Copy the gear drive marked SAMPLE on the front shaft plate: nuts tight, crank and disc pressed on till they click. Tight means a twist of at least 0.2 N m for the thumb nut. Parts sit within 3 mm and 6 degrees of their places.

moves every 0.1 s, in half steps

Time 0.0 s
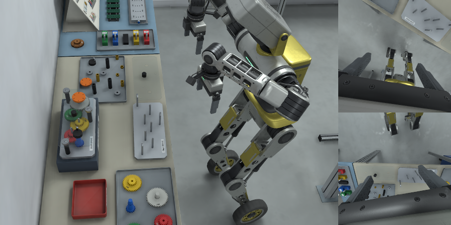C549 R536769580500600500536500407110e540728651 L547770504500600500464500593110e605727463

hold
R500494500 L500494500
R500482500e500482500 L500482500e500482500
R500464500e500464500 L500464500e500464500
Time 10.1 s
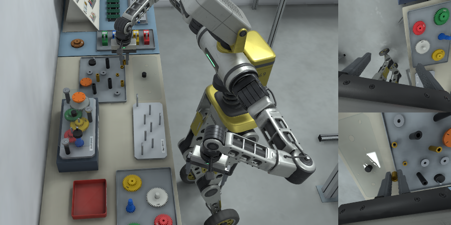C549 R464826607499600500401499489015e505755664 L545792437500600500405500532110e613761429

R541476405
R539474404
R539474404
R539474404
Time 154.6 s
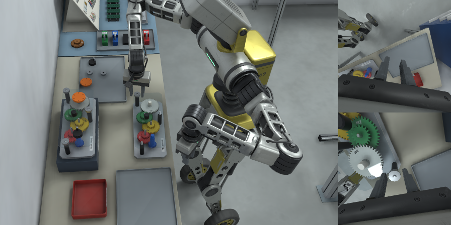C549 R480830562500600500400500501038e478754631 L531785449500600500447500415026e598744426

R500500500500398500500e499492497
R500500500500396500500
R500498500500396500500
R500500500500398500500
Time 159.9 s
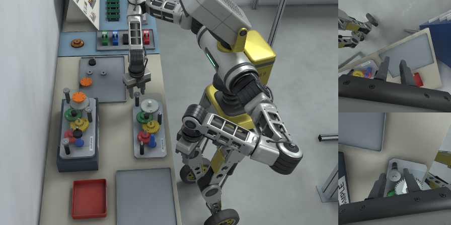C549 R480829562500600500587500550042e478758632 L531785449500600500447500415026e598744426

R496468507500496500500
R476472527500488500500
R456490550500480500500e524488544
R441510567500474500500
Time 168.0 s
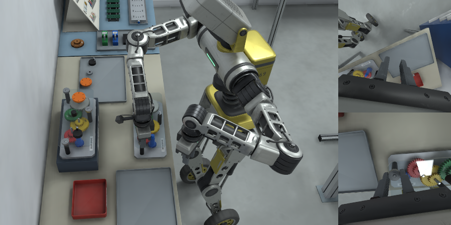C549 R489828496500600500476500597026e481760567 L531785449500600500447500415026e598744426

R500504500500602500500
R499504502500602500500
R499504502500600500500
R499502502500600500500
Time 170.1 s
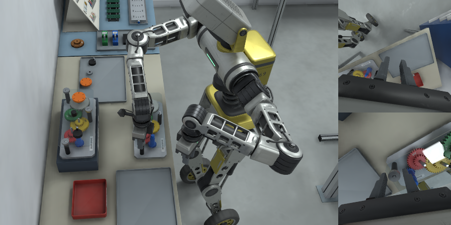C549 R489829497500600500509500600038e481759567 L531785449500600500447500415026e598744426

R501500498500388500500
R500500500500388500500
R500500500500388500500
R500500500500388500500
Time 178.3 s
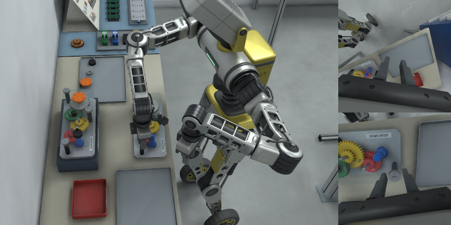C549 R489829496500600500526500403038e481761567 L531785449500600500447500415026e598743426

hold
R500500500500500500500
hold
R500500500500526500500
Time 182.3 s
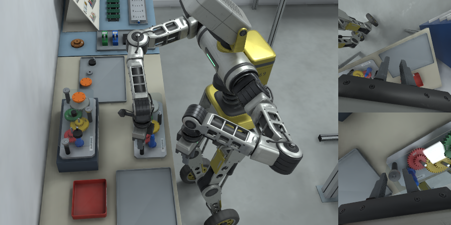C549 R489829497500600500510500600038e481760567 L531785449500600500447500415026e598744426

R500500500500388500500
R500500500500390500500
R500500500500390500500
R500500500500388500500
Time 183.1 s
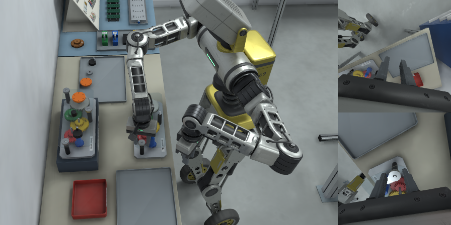C549 R489829496500600500400500503038e481761567 L531785449500600500447500415026e598744426

R500500500500388500500
R500500500500388500500
R500500500500390500500
R500500500500390500500
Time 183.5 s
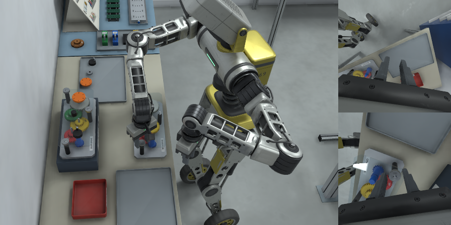C549 R489829496500600500430500429038e481761567 L531785449500600500447500415026e598744426

R500500500500388500500
R500500500500388500500
R500500500500390500500
R500500500500396500500
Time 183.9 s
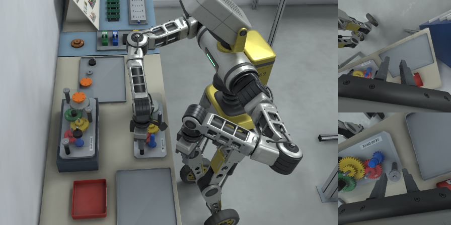C549 R489829496500600500494500400038e481761567 L531785449500600500447500415026e598744426

R500500500500434500500
R500500500500476500500
hold
hold
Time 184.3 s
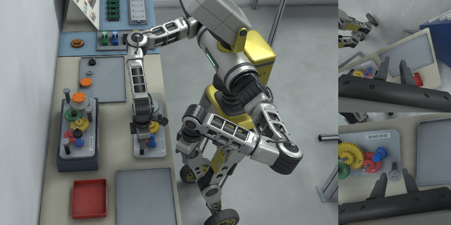C549 R489829497500600500523500403038e481761567 L531785449500600500447500415026e598744426

R500500500500500500462
hold
hold
hold
R500500500500508500500
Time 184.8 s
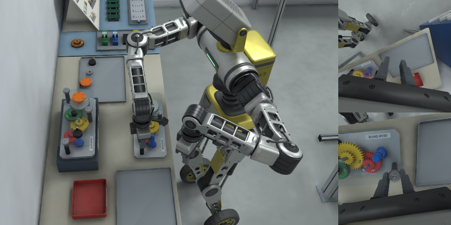C549 R489829496500600500523500403026e481761567 L531785449500600500447500415026e598744426

R500500500500546500500
R500500500500586500500
R500500500500608500500
R500500500500612500500
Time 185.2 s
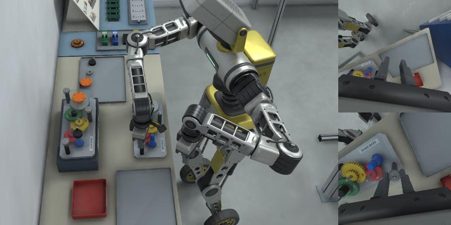C549 R489829496500600500471500404026e481761567 L531785449500600500447500415026e598744426

R500500500500612500500
R499500502500610500500
R499500502500610500500e500492496
R499500502500612500500
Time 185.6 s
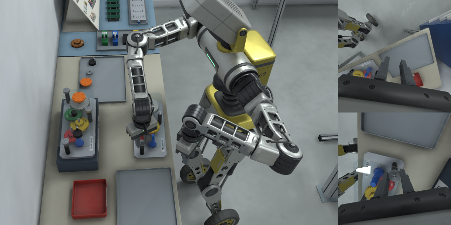C549 R489829496500600500410500456026e481761567 L531785449500600500447500415026e598744426

R499500502500612500500
R501500503500612500500
R502500501500612500500
R502500501500612500500
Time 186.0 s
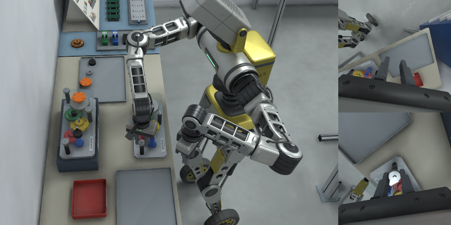C549 R489830496500600500407500536026e481760567 L531785449500600500447500415026e598744426

R502500501500610500500
R502500501500610500500
R502500501500612500500
R502500501500612500500
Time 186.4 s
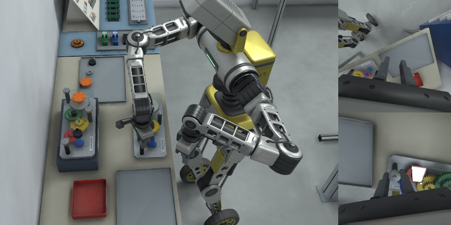C549 R489830496500600500463500593026e481760567 L531785449500600500447500415026e597744426

R502500501500610500500
R502500501500610500500
R502500501500612500500
R502500501500612500500
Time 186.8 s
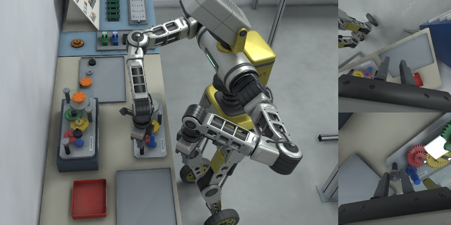C549 R489830496500600500542500591026e481760567 L531785449500600500447500415026e597744426

R502500501498612499500
R502500501498604499500
R500500500500566500500
hold
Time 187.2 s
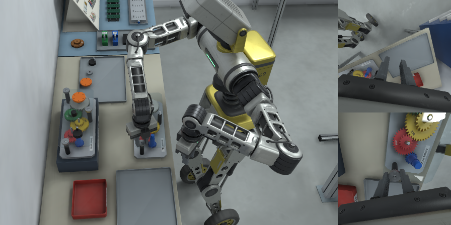C549 R489830497500600500590500543026e481760567 L531785449500600500447500415026e598744426

hold
R500500500500500500500
hold
R500500500500500500512
hold
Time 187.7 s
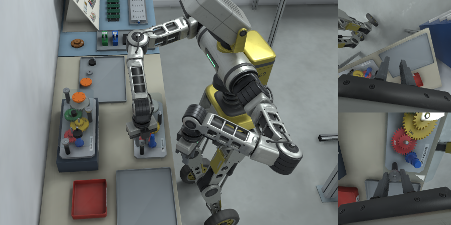C549 R489830497500600500591500542039e481760567 L531785449500600500447500415026e598744426

hold
hold
R500500500500492500500
R500500500500454500500
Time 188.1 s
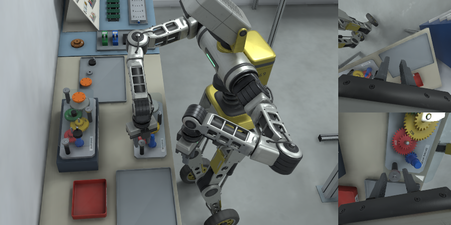C549 R489830497500600500590500544038e481760567 L531785449500600500447500415026e598744426

R500500500500414500500
R500500500500396500500
R500500500500392500500
R500500500500390500500
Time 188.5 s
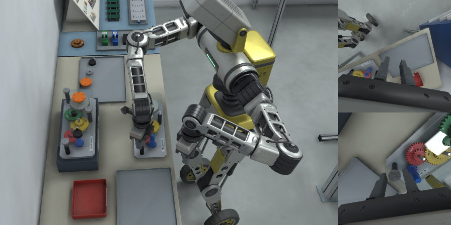C549 R489830497500600500541500591038e481760567 L531785449500600500447500415026e598744426

R500500500500390500500
R500500500500390500500
R500500500500390500500
R500500500500390500500
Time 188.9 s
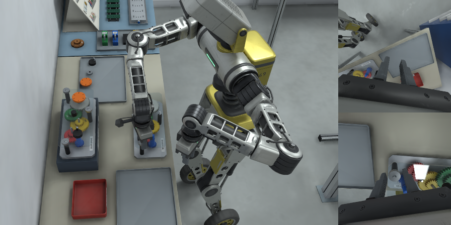C549 R489830496500600500453500588038e481761567 L531785449500600500447500415026e598744426

R500500500500390500500
R500500500500390500500
R500500500500390500500
R500500500500392500500
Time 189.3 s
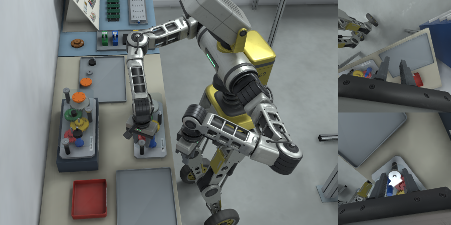C549 R489830496500600500407500536038e481761567 L531785449500600500447500415026e598744426

R500500500500392500500
R500500500500390500500
R500500500500390500500
R500500500500390500500
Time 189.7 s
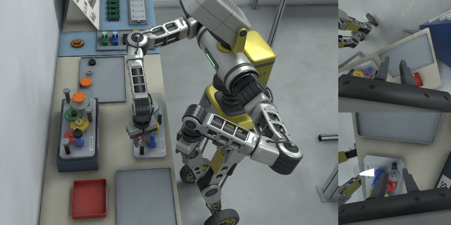C549 R489830496500600500414500449038e481761567 L531785449500600500447500415026e598744426

R500500500500390500500
R500500500500390500500
R500500500500390500500
R500500500500390500500
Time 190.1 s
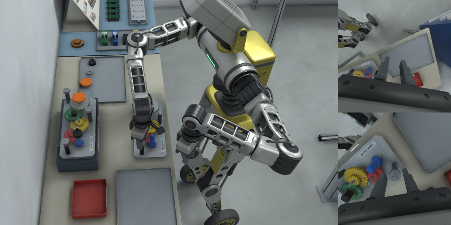C549 R489830496500600500469500405038e481761567 L531785449500600500447500415026e598744426

R500500500500398500500
R500500500500436500500
R500500500500476500500
hold
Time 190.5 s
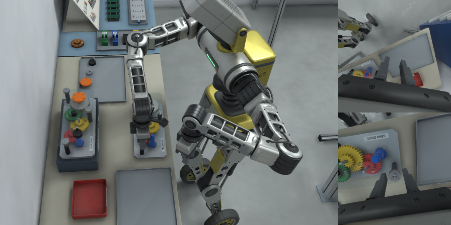C549 R489830497500600500517500402038e481762567 L531785449500600500447500415026e598744426

hold
R500500500500502500462
hold
hold
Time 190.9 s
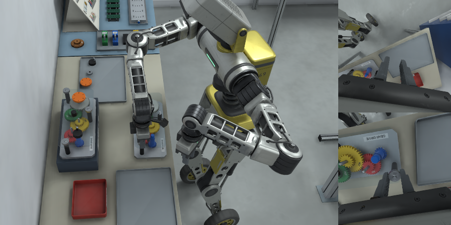C549 R489830496500600500517500401026e481762567 L531785449500600500447500415026e598744426

hold
R500500500500506500500
R500500500500544500500
R500500500500584500500
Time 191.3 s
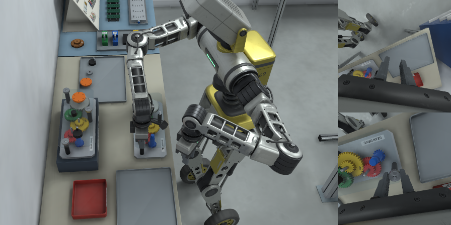C549 R489830496500600500495500400026e481762567 L531785449500600500447500415026e598744426

R500500500500602500500
R500500500500606500500e501492498
R500500500500608500500
R500500500500608500500
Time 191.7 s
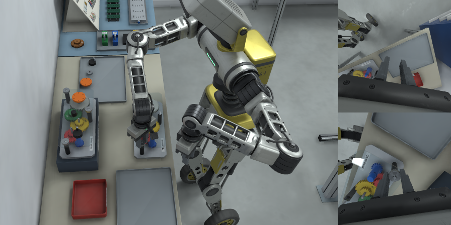C549 R489830496500600500426500433026e481761567 L531785449500600500447500415026e598743426

R500500500500608500500
R500500500500606500500
R500500500500606500500
R500500500500608500500
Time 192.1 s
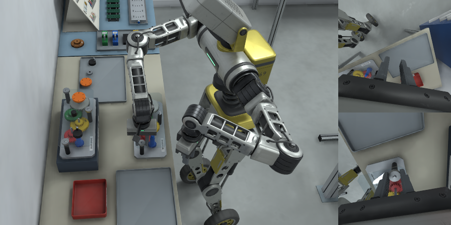C549 R489830496500600500400500505026e481761567 L531785449500600500447500415026e598743426

R502500501500608500500
R502500501500608500500
R502500501500608500500
R502500501500608500500
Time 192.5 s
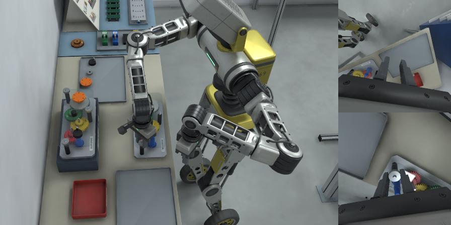C549 R489830496500600500427500568026e481761567 L531785449500600500447500415026e598743426

R502500501500606500500
R502500501500606500500
R502500501500608500500e500490500
R500500500500602500500
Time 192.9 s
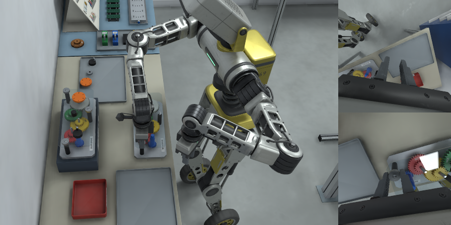C549 R489830496500600500505500600026e481760567 L531785449500600500447500415026e598743426

R500500500500564500500
R500500500500526500500
hold
hold
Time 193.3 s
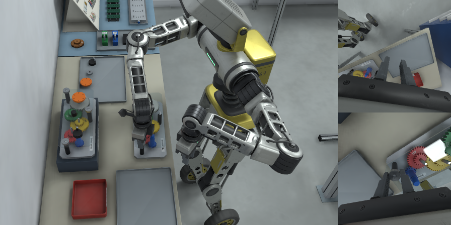C549 R489830496500600500524500597026e481760566 L531785449500600500447500415026e598743426

R499500502500540500500
R499500502500580500500
R499500502500598500500
R500500500500592500500
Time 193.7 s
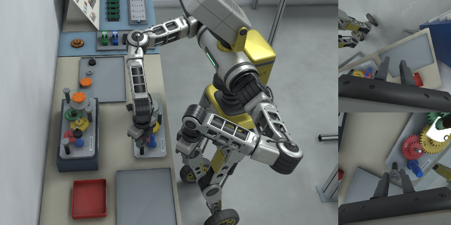C549 R489830496500600500571500571027e481759567 L531785449500600500447500415026e598743426

R500500500500560500500
hold
hold
hold
R500500500500502500516
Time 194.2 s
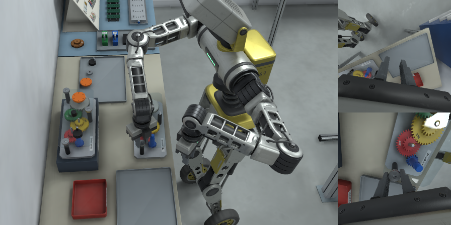C549 R489830496500600500582500557026e481759567 L531785449500600500447500415026e598743426

hold
hold
hold
R500490500
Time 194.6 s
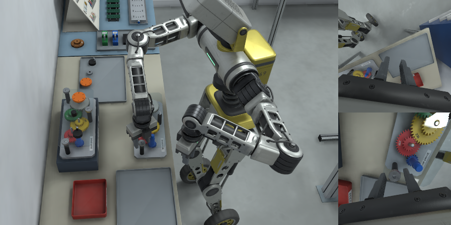C549 R489830496500600500582500557042e481759567 L531785449500600500447500415026e598743426

R501474503500498500500
R491468518500492500500
R474472541500484500500
R458486566501476498500
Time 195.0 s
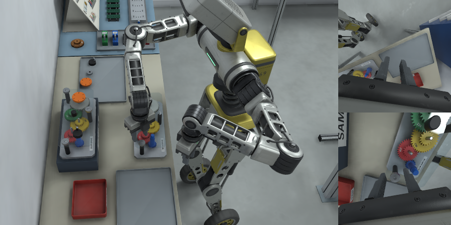C549 R486824502500600500577500563042e479756571 L531785449500600500447500415026e598743426

R449500581501470498500
R445512591500466500500
R444514592500466500500
R447514592500466500500
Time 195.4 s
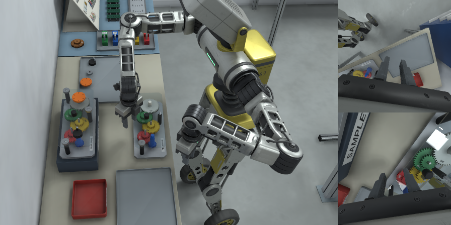C549 R474826522500600500560500580042e473756590 L531785449500600500447500415026e598743426

R445514591502466501500
R444516592502466501500
R444516592501466498500
R445514591500466500500
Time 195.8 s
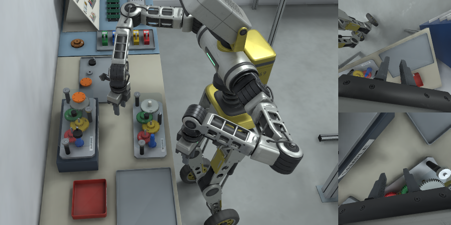C549 R462829541500600500538500593042e472757609 L531785449500600500447500415026e598743426

R445514591500464500500
R445514591500464500500
R444516592502466501500
R444516592502466501500
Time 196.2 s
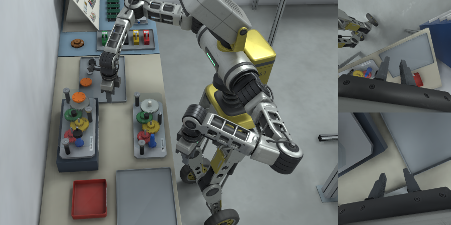C549 R452832559500600500516500599042e475758625 L531785449500600500447500415026e598743426

R445514591500466500500
R445514591500464500500e520500551
R445514591500464500500e518496542
R444512592502466501500
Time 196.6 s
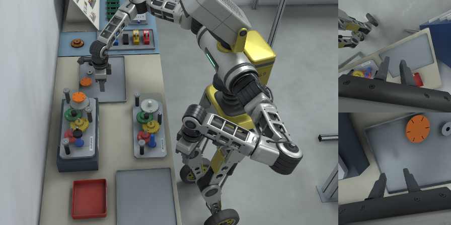C549 R439835581500600500487500599042e479759635 L531785449500600500447500415026e598744426

R444512592502466501500
R445516591500464500500
R445516591500464500500
R448516586500468500500
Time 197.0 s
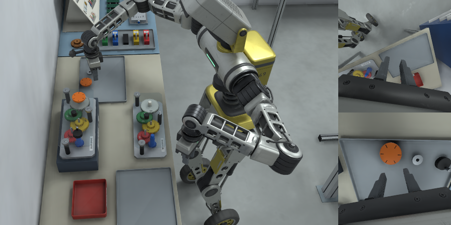C549 R427838601500600500462500593042e482761641 L531785449500600500447500415026e598744426

R455518576500470500500
R464520560502476501500
R474520541502484501500
R484514521499492502500
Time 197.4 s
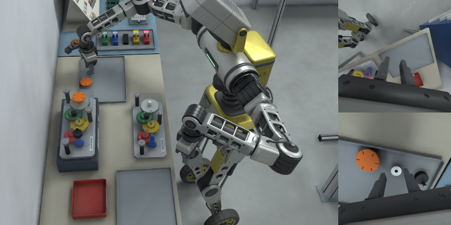C549 R421842611501600500450500586042e482763640 L531785449500600500447500415026e598744426

R495506508499496502500
R499500502
hold
hold
hold
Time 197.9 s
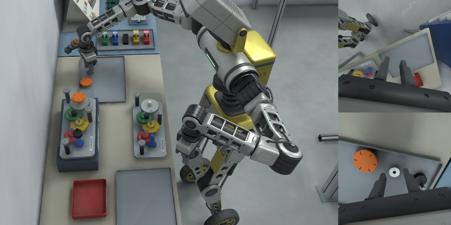C549 R420843612500600500448500585042e482764640 L531785449500600500447500415026e598744426

R501512498
R501522498
R502524501
R502518501
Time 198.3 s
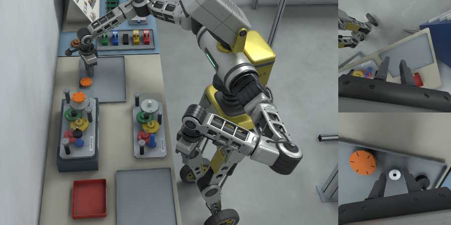C549 R420846612500600500448500585042e482765640 L531785449500600500447500415026e598744426

R500510500
hold
hold
hold
R500500500500500500460
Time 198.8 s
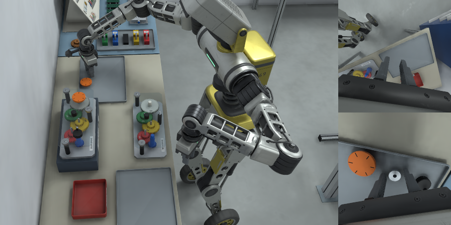C549 R420848612500600500448500585042e482766639 L531785449500600500447500415026e598744426

R500500500500500500460
R500500500500500500462
hold
R504492498
R510478492500496500500
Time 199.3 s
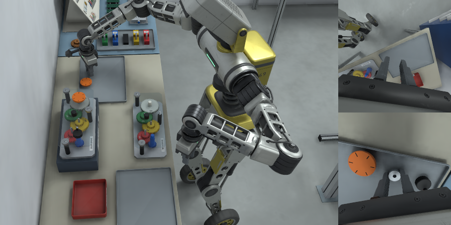C549 R420848612500600500448500585026e482766639 L531785449500600500447500415026e598744426

R523464482500490500500
R542458463501482498500
R559460447501476498500e512470522
R570464438500472500500
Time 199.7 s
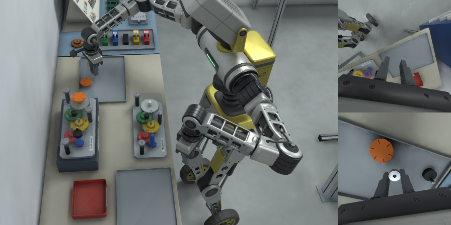C549 R427840606500600500440500580026e485761644 L531785449500600500447500415026e598744426

R578466433500468500500
R581468431499466497500
R580468430499468497500
R579470431500468500500
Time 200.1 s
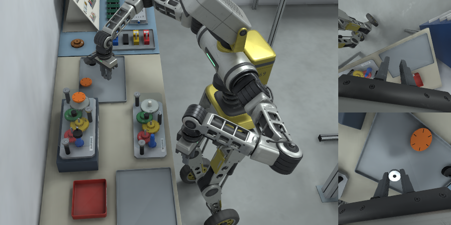C549 R443833592500600500423500564026e486758646 L531785449500600500447500415026e598744426

R579470431500468500500
R579470431499466497500
R580470430499466497500e482482472
R580470430500468500500
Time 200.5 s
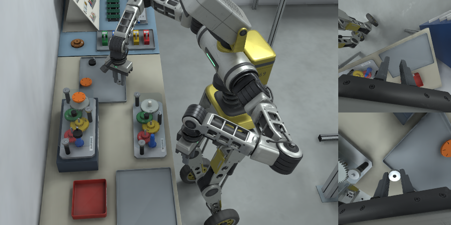C549 R462826575500600500408500540026e483755643 L531785449500600500447500415026e598744426

R580476430500468500500
R583484429499466497500
R583492429499466497500
R583498429500466500500
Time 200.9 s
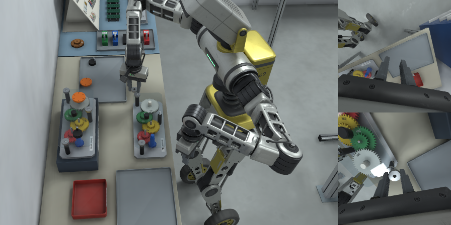C549 R480822560500600500401500517026e477753631 L531785449500600500447500415026e597744426

R584500427500466500500
R582502426498466499500e477496405
R577502430498468499500
R569502439500472500500
